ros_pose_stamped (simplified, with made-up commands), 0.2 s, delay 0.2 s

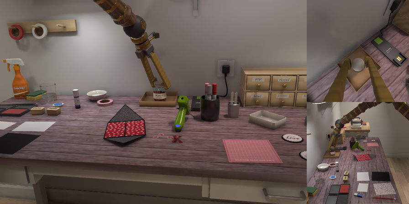R 1103 433 90, 46 10 -88, 23 -97 0, 61. Camera 347 -629 422, 53 79 -31, 82 -57 -5
pose: {position: {x: 1.1031, y: 0.4329, z: 0.0904}, orientation: {x: -0.964, y: -0.110, z: -0.240, w: 0.027}}
gripper: {position: 0.0610}

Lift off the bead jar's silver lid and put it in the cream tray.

pose: {position: {x: 1.0984, y: 0.4329, z: 0.1084}, orientation: {x: -0.964, y: -0.110, z: -0.241, w: 0.027}}
